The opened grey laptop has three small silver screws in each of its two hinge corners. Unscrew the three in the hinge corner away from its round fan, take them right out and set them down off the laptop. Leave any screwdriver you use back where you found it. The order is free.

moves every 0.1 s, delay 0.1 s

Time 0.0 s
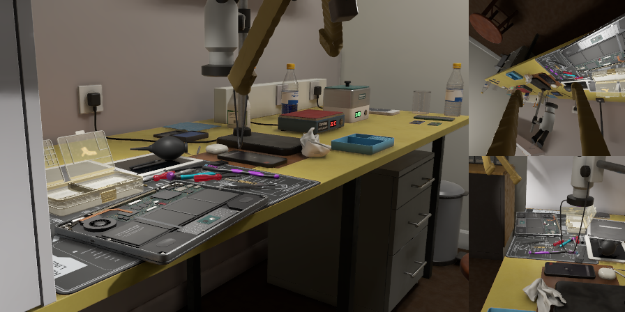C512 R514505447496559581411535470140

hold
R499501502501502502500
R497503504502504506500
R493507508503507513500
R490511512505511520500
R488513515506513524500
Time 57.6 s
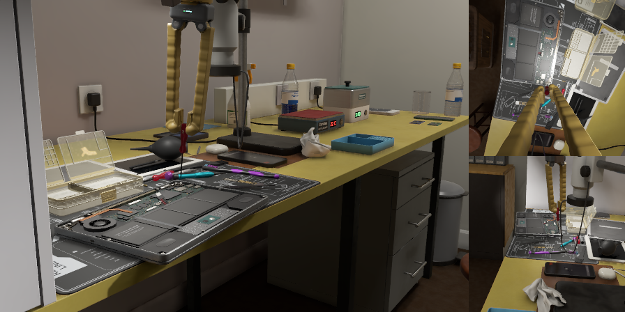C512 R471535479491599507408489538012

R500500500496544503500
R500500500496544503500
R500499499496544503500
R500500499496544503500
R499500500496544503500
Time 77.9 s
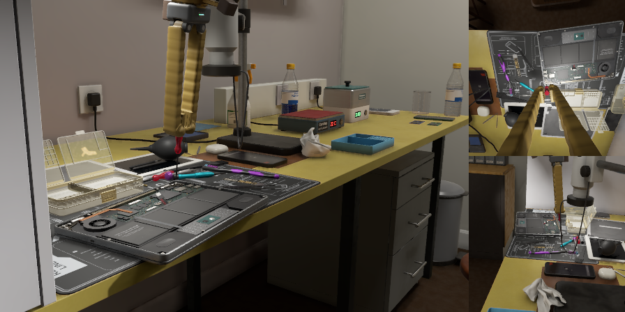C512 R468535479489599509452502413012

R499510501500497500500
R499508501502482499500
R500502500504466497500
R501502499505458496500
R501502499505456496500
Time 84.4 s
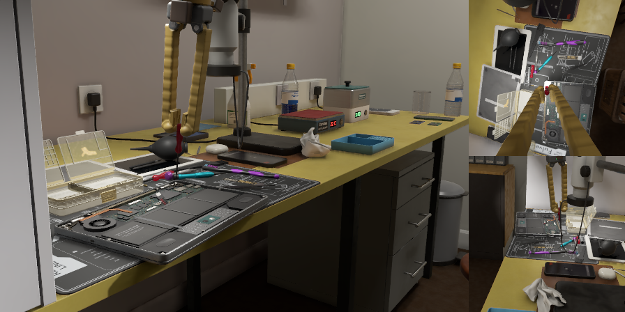C512 R469535480489599508587514452012

R500500500495544503500
R499500500495544503500
R499500499496544504500
R500499499496544504500
R500499500495544504500
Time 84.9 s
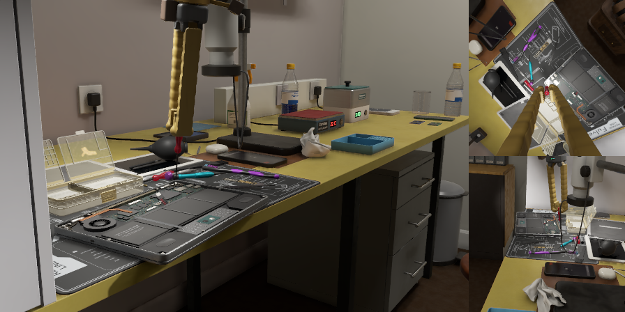C512 R468535479489599509522511403012

R500500501495544504500
R500500500495544504500
R500499500496541503500
R500499500497525502500
R500500500499509501500
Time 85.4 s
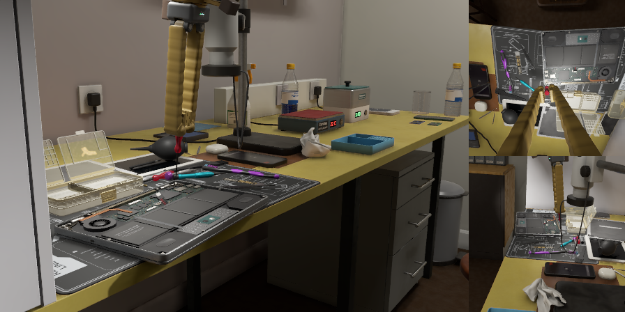C512 R468535480489599509454503411012

hold
hold
R500506500
R500511501500497500500
R500508501502482498500
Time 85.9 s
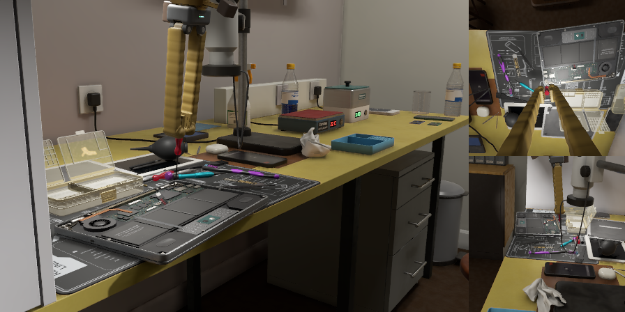C512 R468538480489599509453502412012

R500502500504465497500
R500502499505457496500
R500502500505456496500
R500502500505455496500
R500502500505455496500
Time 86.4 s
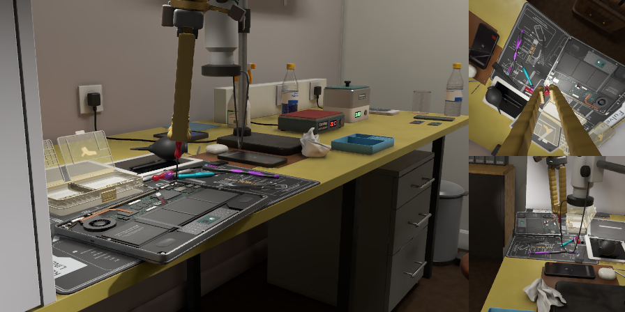C512 R468538480489599509525511404012

R500502500505456496500
R500502500505456496500
R500502500505455496500
R500502500505455496500
R500502500505456496500
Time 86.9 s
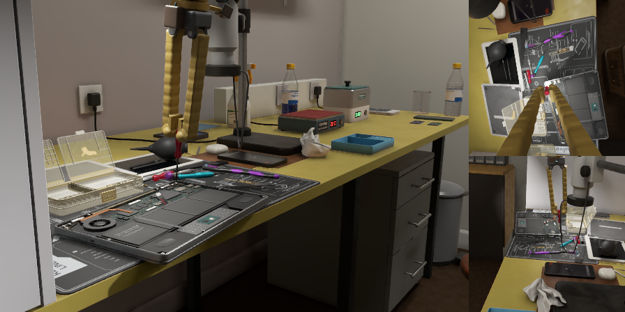C512 R468538480489599509588514455012

R500502500505456496500
R500502500505455496500
R500502500505455496500
R500502500505456496500
R500502500505456496500
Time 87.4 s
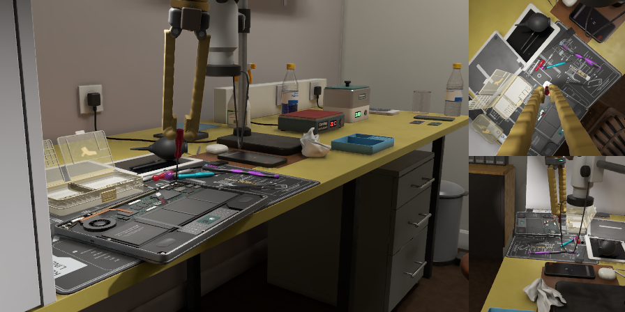C512 R468538480489599509593507535012

R500502501505455496500
R500502501505455496500
R500502500505456496500
R500502500505456496500
R500502500505455496500
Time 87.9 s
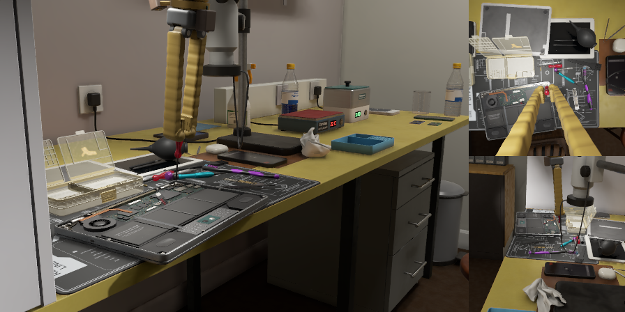C512 R468538480489599509537496593012

R500502500505455496500
R500502500505456496500
R500502500505456496500
R500502500505455496500
R500502500505455496500
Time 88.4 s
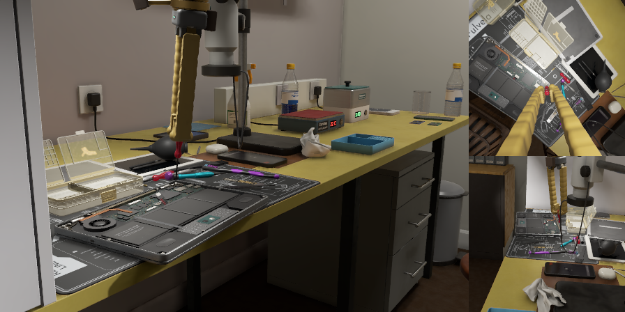C512 R468538480489599509456487589012

R500502500505455496500
R500502500505456496500
R500502500505456496500
R500502500505455496500
R500502500505455496500
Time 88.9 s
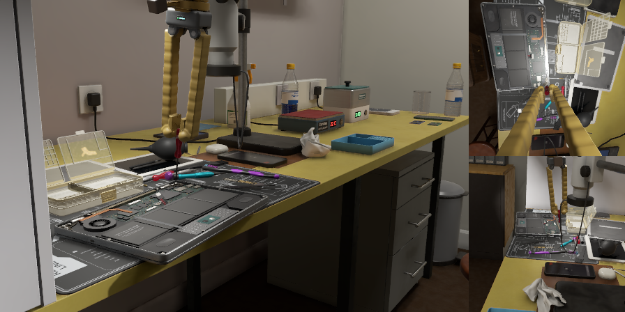C512 R468538480489599509404487527012

R500502500505456496500
R500502500505456496500
R500502500505455496500
R500501500504458497500
R500496500503474498500
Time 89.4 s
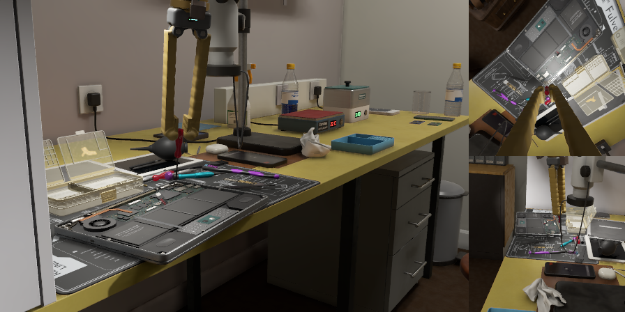C512 R468538480489599509415495448012

R500491500501493499500
R500491500498516501500
R500496500496535503500
R501500500495543504500
R501500500495544504500
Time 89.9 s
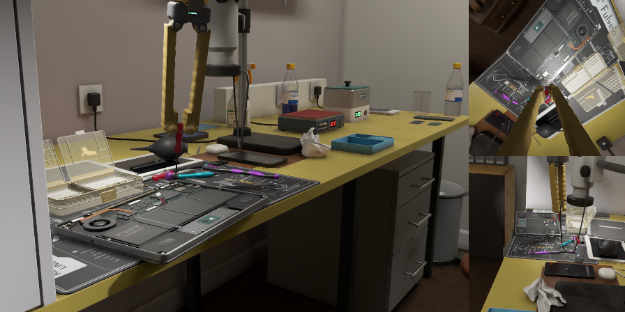C512 R468535480489599509402491481012

R500499500495543504500
R500499500495543503500
R500500500495544503500
R500500499495544504500
R500500499496544504500
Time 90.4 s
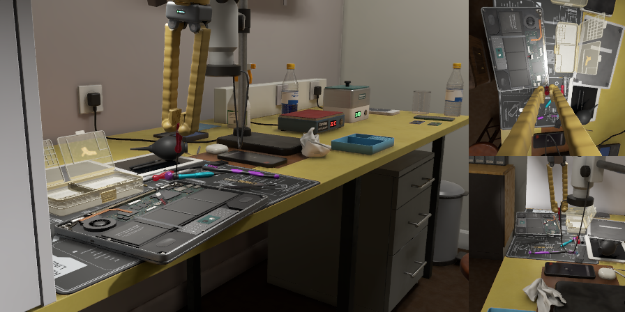C512 R468535480489599508421486559012

R500500500495544504500
R500500500495544504500
R500499500495544504500
R500499500495544503500
R500500500495544503500
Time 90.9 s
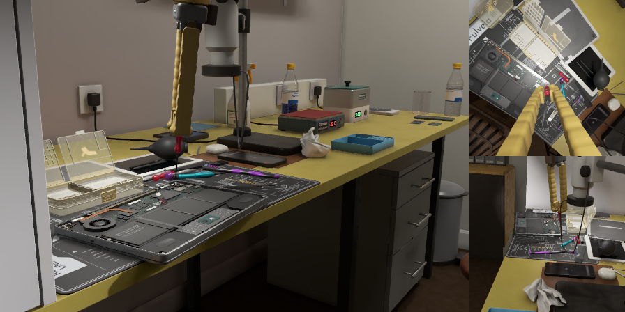C512 R468535480489599509492490599012

R500500500495544504500
R500499500495543504500
R500499500495543504500
R500500500495544504500
R500500500495544504500
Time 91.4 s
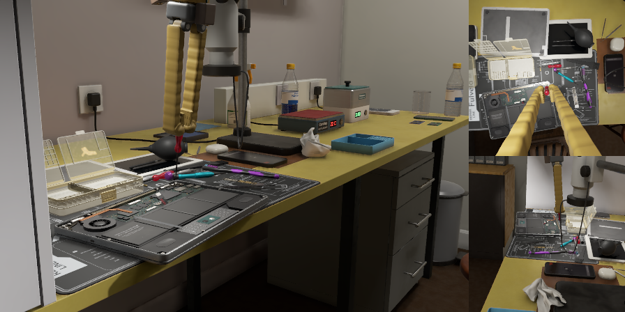C512 R468535480489599509561500579012

R500500500495544504500
R500500500495544504500
R500499500495544504500
R500499500495544504500
R500500500495544504500
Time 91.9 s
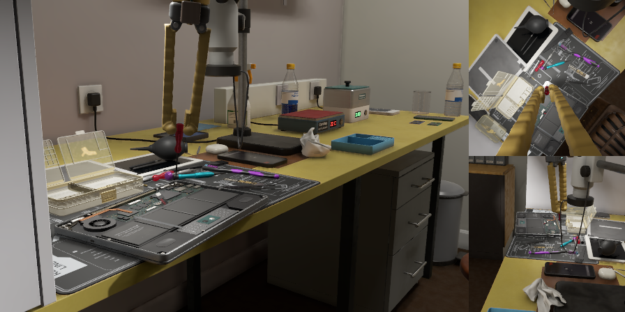C512 R468535480489599509599511500012

R500500500495544504500
R500499500495544504500
R500499500495544504500
R500500500495543504500
R500500499495543503500
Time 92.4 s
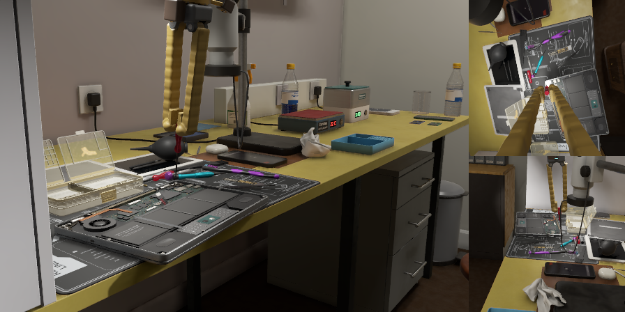C512 R468535480488599508566514426012

R500500499495544503500
R500499500496544504500
R501499500496544504500
R500499500495544504500
R500500500495544504500
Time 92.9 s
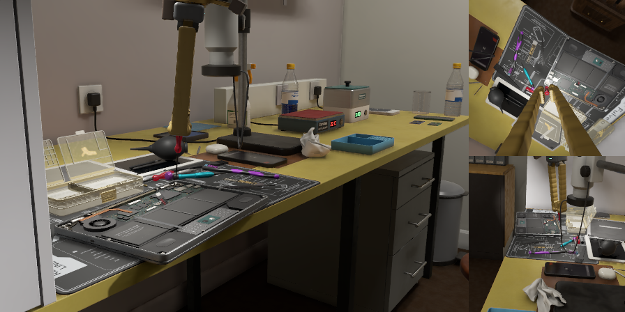C512 R468535480489599509489507401012

R500500501495541503500
R500500500497526502500
hold
hold
hold
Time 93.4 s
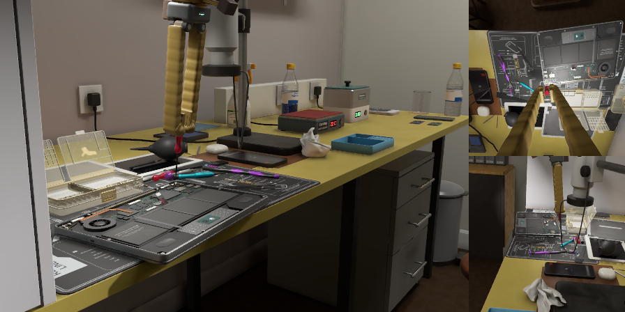C512 R468535480489599509451502413012

R500506501
R500511501501497500500
R500508500502482498500
R500502500504465497500
R500502500505457496500
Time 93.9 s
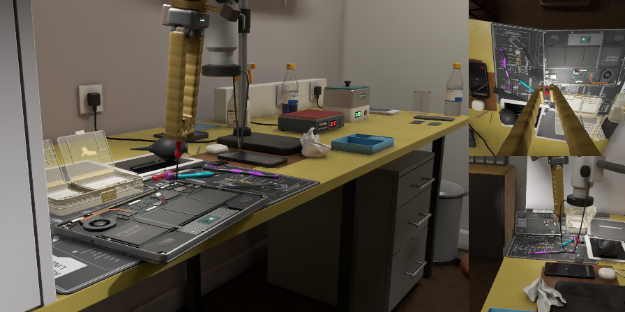C512 R468538480489599509476506403012

R500502500505456496500
R500502500505456496500
R500502500505456496500
R500502500505455496500
R500502500505455496500
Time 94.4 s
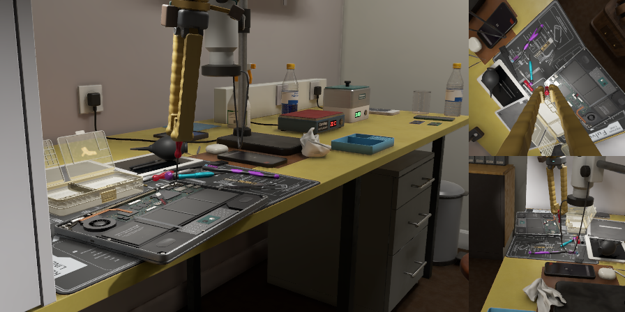C512 R468538480489599509555514418012

R500502500505456496500
R500502500505456496500
R500502500505455496500
R500502500505455496500
R500502500505456496500
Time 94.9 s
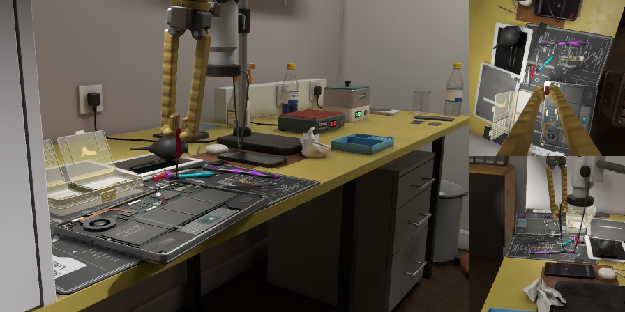C512 R468538480489599509598512487012

R500502500505456496500
R500502500505455496500
R500502500505455496500
R500502500505456496500
R500502500505456496500
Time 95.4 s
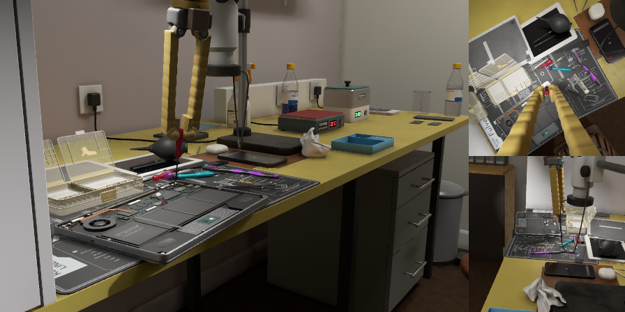C512 R468538480489599509577503564012

R500502500505455496500
R500502500505455496500
R500502500505456496500
R500502500505456496500
R500502500505455496500
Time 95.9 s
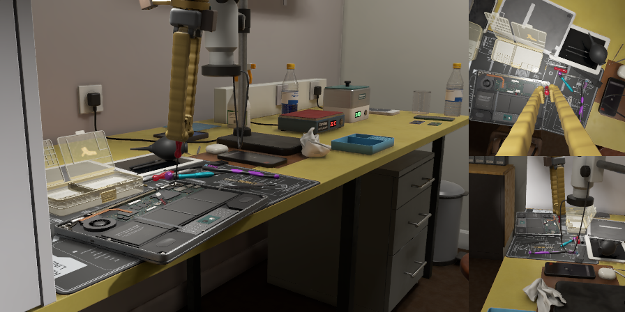C512 R468538480489599509505492600012

R500502500505455496500
R500502500505456496500
R500502500505456496500
R500502500505455496500
R500502500505455496500
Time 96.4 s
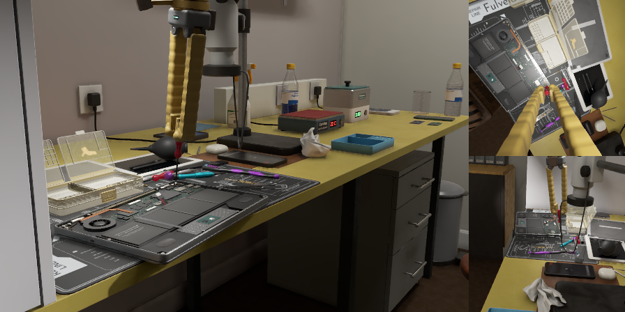C512 R468538480489599509436486575012

R500502500505456496500
R500502500505456496500
R500502500505455496500
R500502500505455496500
R500502500505456496500
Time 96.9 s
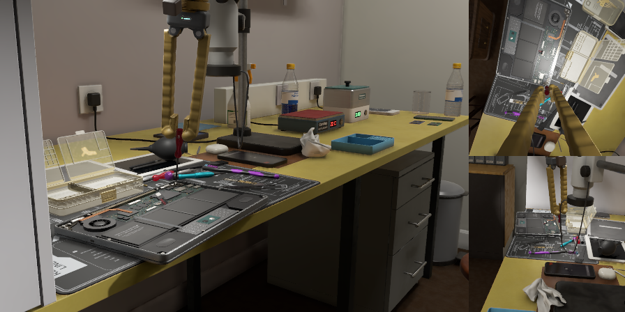C512 R468538480489599509401490493012

R500502500504456496500
R500501500504458497500
R500496500503474498500
R500491500501493499500
R500492500498516501500
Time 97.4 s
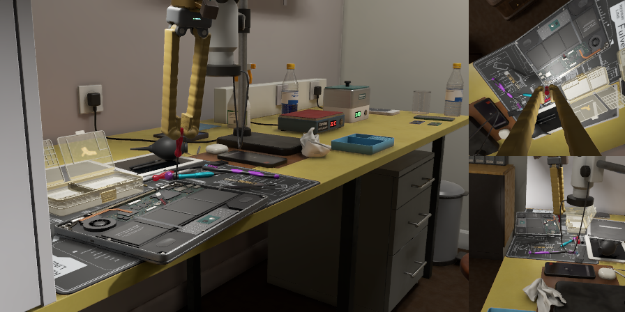C512 R468537480489599509419496442012

R500496500496535503500
R500499500495543504500
R500500500495543504500
R500500500495543504500
R500500499495544504500
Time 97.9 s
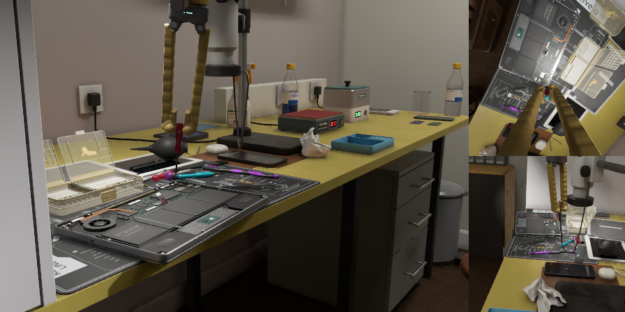C512 R468535480489599509402488513012

R500499499495544503500
R500500500495544503500
R500500500495544504500
R501500500495544504500
R501499500495544504500
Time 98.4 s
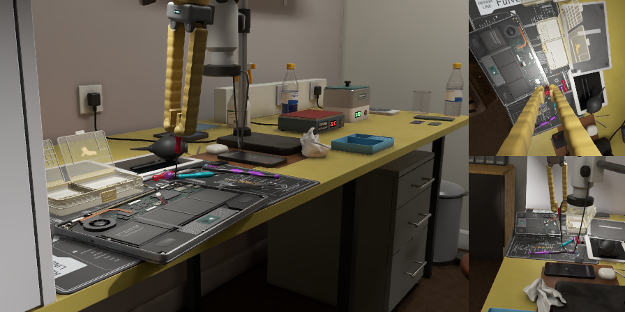C512 R468535480489599509445487582012

R500499500495544503500
R500499500495544503500
R500500500495543504500
R500500500495543504500
R500500500495544504500
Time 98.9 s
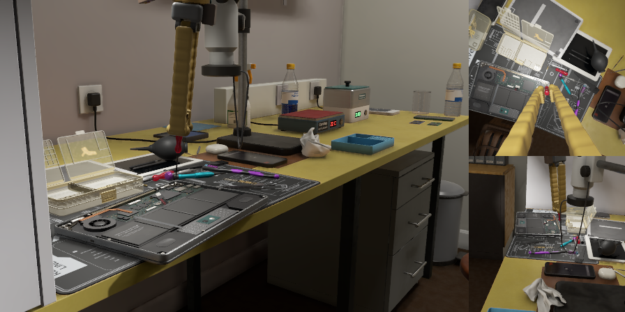C512 R468535480489599508524495597012

R500500500495544504500
R500499500495544504500
R500499500495544504500
R500500500495544504500
R500500500495544504500
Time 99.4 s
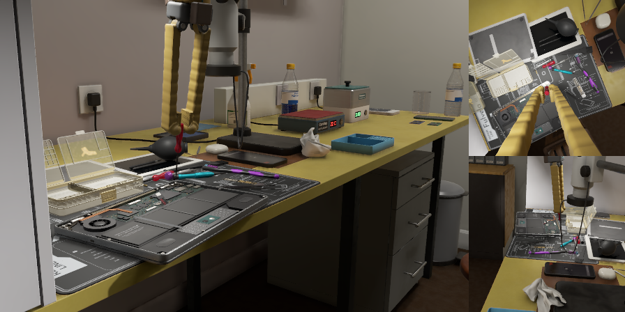C512 R468535480489599508588506548012

R500499500495544503500
R500499500495544503500
R500500500495544504500
R500500499495544504500
R500500500495544504500
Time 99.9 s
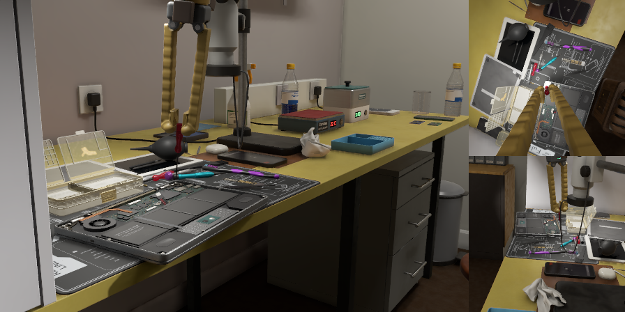C512 R468535480489599508593513467012

R500500500496543504500
R500499500496543504500
R500499500495544504500
R500500500495544504500
R500500500495544504500
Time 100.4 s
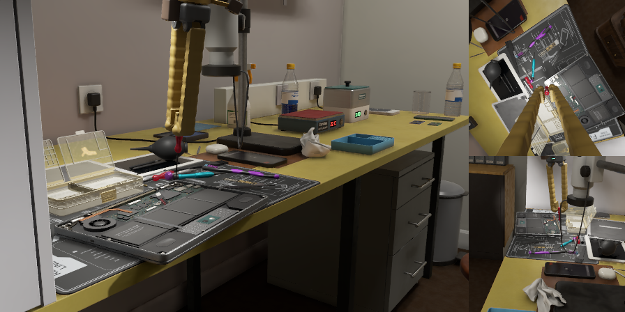C512 R468535480489599509538512408012

R500499500495544504500
R500499500495544504500
R500500500495544503500
R500500500496541503500
R500500500497525502500
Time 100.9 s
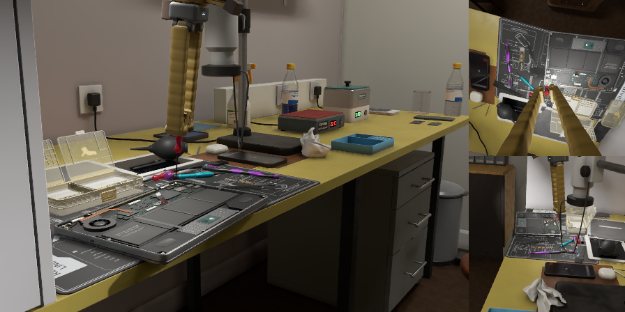C512 R468535480489599509465504406012

R500499500499509501500
hold
hold
R500504500
R500507500
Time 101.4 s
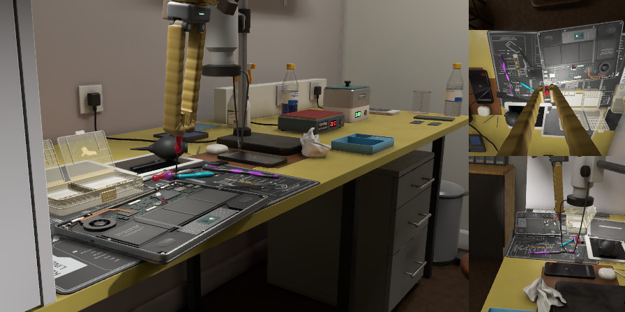C512 R468536480489599509451502413012

R500507500
R500505500500497500500
R500503500502482498500
R500502500504465497500
R500502500505457496500
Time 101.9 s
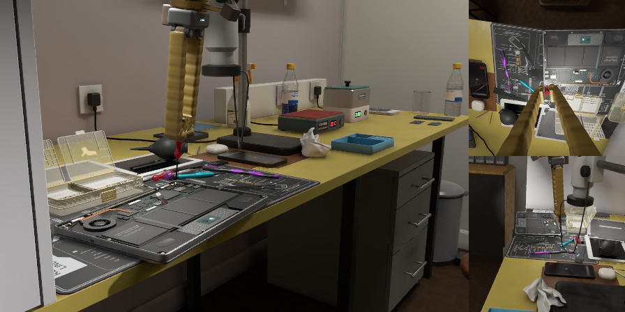C512 R468538480489599509476506403012

R500502500505456496500
R500502500505456496500
R500502500505455496500
R500502500505455496500
R500502500505456496500
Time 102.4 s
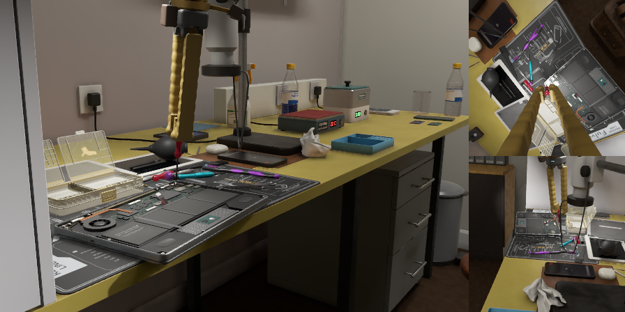C512 R468538480489599509555513418012

R500502500505456496500
R500502500505455496500
R500502500505455496500
R500502500505455496500
R500502500505456496500
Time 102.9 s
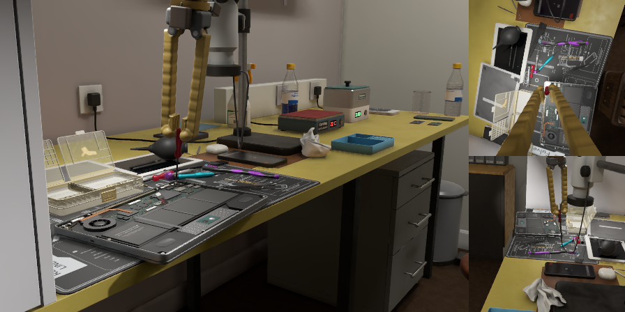C512 R468538480489599509598512487012

R500502500505456496500
R500502500504455496500
R500502500504455496500
R500502500505456496500
R500502500505456496500
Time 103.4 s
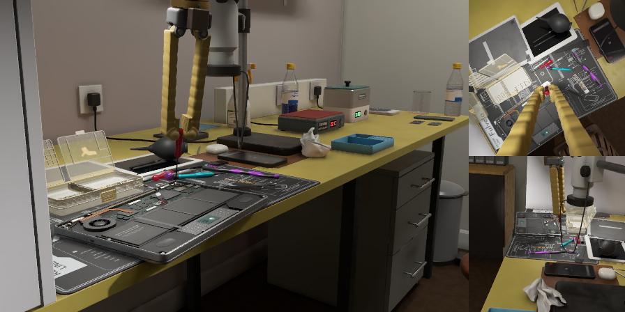C512 R468538480489599509577503564012

R500502500505455496500
R500502500505455496500
R500502500505456496500
R500502500505456496500
R501501500505458496500
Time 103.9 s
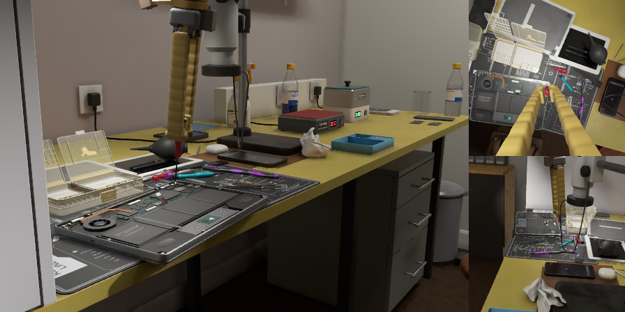C512 R468538480489599508505492600012

R501496500503473498500
R501491500
R500491500
hold
hold
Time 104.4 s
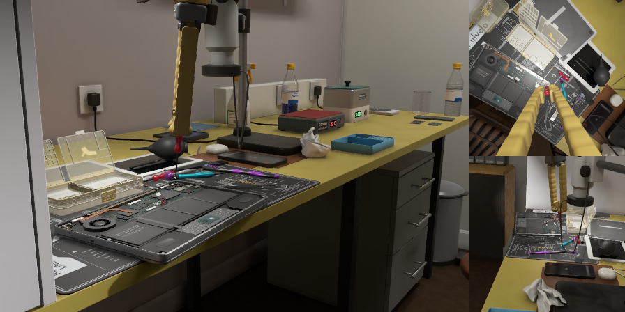C512 R468535480489599508482490598012

hold
R503499499500505500500
R507498498499512500500
R513497497497523500500
R517497497496532500500
R520498496496539500500
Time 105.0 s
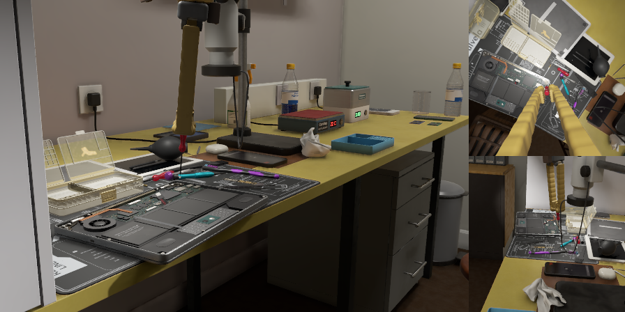C512 R472534479490599508507492599012

R521500495496542500500
R522500495496543500500
R522500496496543500500
R522500497496543500500
R522500497496544500500
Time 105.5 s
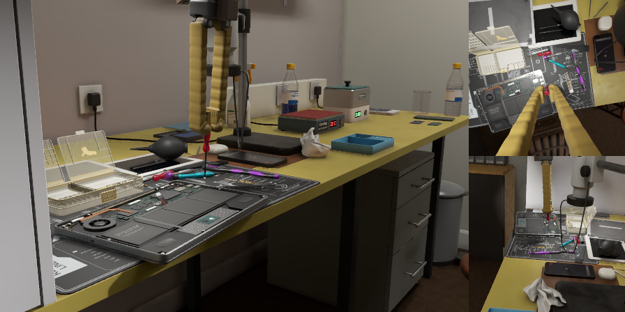C512 R484534476495600507576499565012

R522500497496544500500
R522501497496543500500
R518504498496543500500
R512508499497542499500
R505512500498538499500
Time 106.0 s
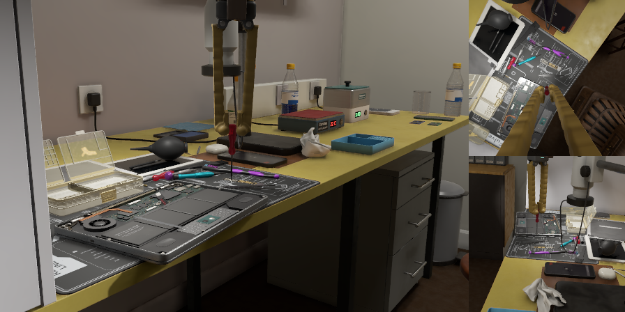C512 R495536475498600502599502489012

R501512500498533499500
R500509500499523499500
R499505501500512499500
R499502501500505500500
hold
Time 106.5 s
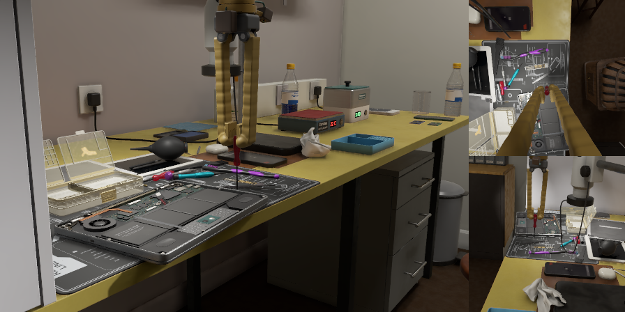C512 R495540475500600500586500449012

hold
R502501498
R504501497
R505502497
R505502497
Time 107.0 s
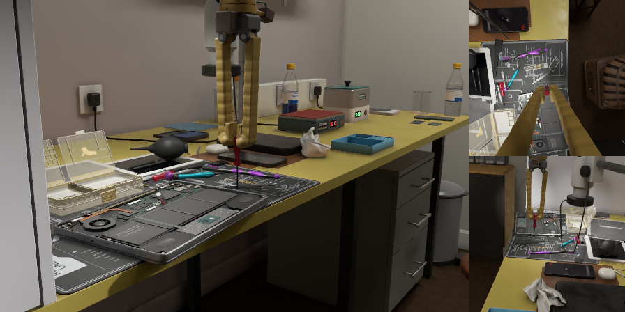C512 R496541475500600500585500447012

R505501497
R506500497
R507500496
R507499496
R506497496
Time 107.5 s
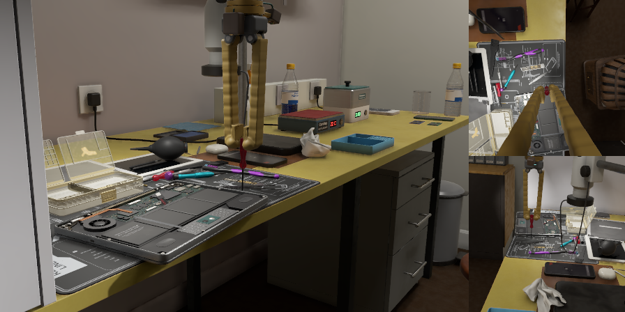C512 R499541473500600500585500448012

R505493497
R503490498
R502488500
R501492500
R500497500
